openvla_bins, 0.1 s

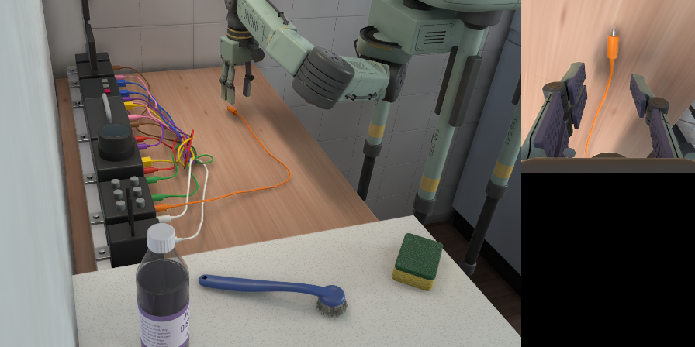R -59 -209 1445, -7 83 56, 77 -31 55, 47. Base. Camera 714, 7 -83 -56

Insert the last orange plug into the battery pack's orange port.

128 126 131 128 128 128 101 128 128 128
